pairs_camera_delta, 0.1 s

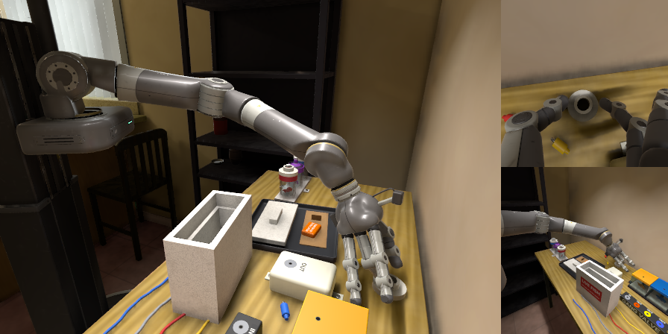R 300 218 618, 47 88 -9, -61 26 -75, 54, tips 0 -40 176, 30 123 159, 0 37 179, -30 125 157. Base. Camera 478, -1 -94 -35

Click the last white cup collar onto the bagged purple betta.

position x=+0 y=+15 z=+6 rotation rx=+0.2 ry=+0.0 rz=+0.0 grip=-10 thumb thumb_x=+0 thumb_y=+5 thumb_z=+0 index index_x=+0 index_y=+2 index_z=-2 middle middle_x=+0 middle_y=-6 middle_z=+0 ring ring_x=+0 ring_y=+0 ring_z=+0 | base forward=+0 left=+0 turn_left=+0.0
